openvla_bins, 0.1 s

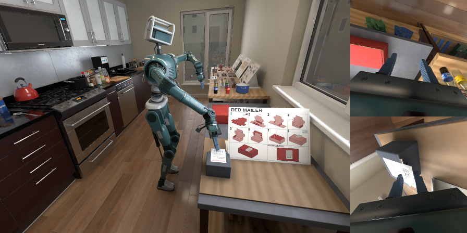R 234 180 914, 15 92 -36, 19 33 92, 29. L 272 -295 1625, 27 89 37, 19 -43 88, 59. Base. Camera 648, -6 -91 -42

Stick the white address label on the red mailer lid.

128 128 128 128 128 128 59 128 128 128 128 128 128 138 128 128 128
